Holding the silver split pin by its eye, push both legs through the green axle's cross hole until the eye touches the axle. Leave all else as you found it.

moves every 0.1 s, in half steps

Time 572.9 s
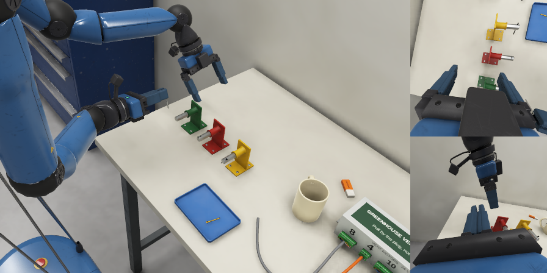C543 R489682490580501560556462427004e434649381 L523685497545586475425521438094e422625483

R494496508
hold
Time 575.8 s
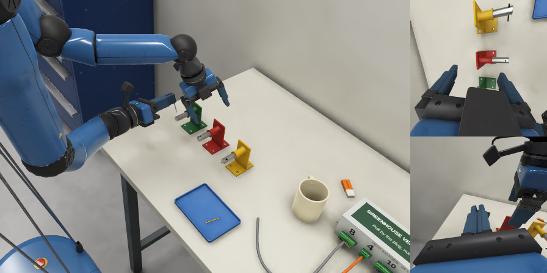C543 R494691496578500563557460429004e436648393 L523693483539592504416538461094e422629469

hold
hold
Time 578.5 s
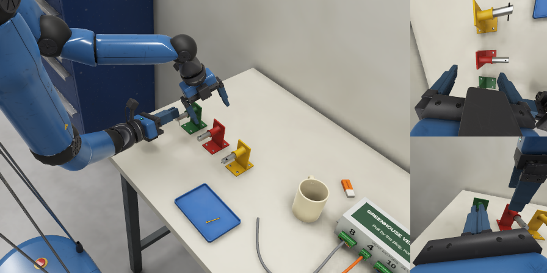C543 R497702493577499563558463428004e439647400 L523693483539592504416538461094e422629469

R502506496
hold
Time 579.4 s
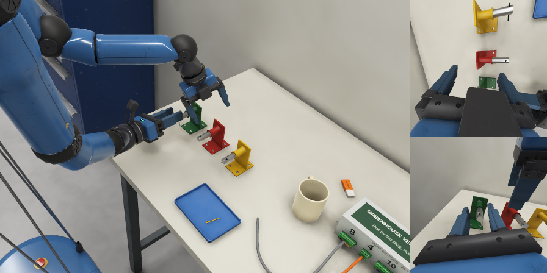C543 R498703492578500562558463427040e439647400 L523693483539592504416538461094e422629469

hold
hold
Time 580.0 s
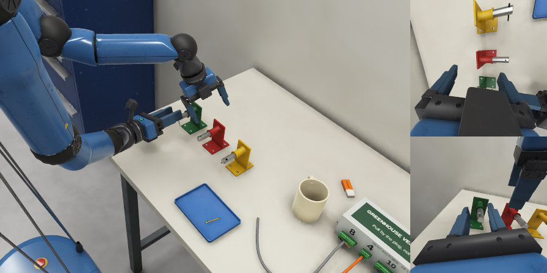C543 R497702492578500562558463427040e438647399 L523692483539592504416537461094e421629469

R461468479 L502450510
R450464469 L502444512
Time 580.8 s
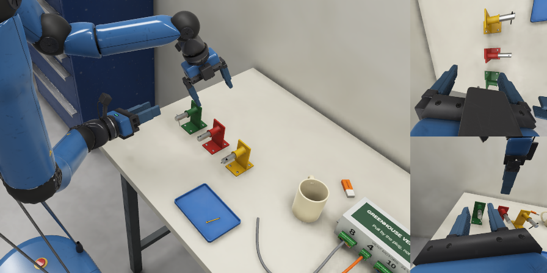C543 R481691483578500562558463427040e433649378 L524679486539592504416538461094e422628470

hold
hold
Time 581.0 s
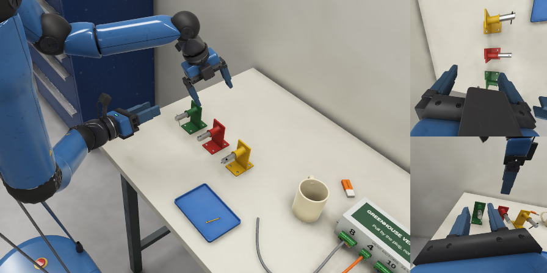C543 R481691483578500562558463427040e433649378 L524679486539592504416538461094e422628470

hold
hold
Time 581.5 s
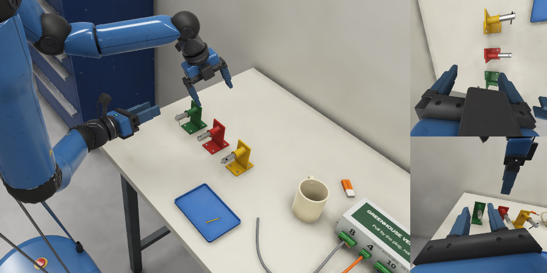C543 R481691483578500562558463427040e433649378 L524679486539592504416538461094e422628470

L500498500
done
